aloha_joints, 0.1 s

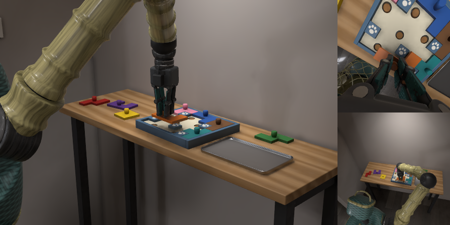R joints 153 29 23 116 -45 -55 29, 646 -223 92, 1 0 -100, 18 -98 0, 15. Torso joints 481. Base. Camera -531 -1275 597, 71 63 -31, 66 -75 -1
[2.670, 0.507, 0.401, 2.028, -0.781, -0.958, 0.504, 0.14, 0.481, 0.000, 0.000, 0.000]

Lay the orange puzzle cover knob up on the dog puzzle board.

[2.675, 0.509, 0.391, 2.031, -0.783, -0.962, 0.500, 0.09, 0.481, 0.000, 0.000, -0.001]
